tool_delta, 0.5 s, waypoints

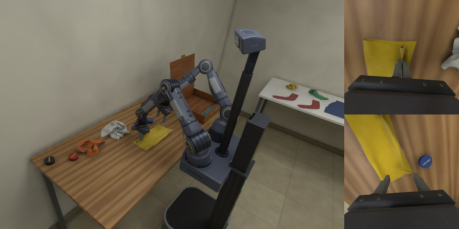R 10 895 1298, -14 98 10, -62 -17 77, 65. L -118 987 1151, 0 100 0, -81 0 58, 3. Base. Camera 1006, 6 55 83, 99 -11 0

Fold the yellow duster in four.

R500500500 L504493478478500501501 B500500500
